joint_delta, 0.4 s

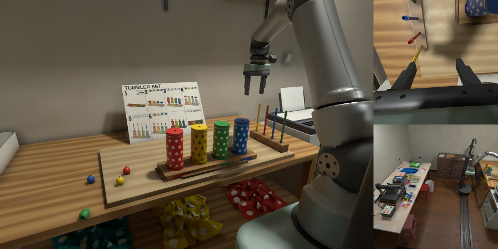R joints 14 28 -13 77 6 75 -28, 564 -221 258, 0 0 -100, 0 100 0, 75. Torso joints 467. Base. Camera -148 447 419, 86 -40 -33, -42 -91 1

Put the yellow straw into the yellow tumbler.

R549563499437512499455500 B500500500
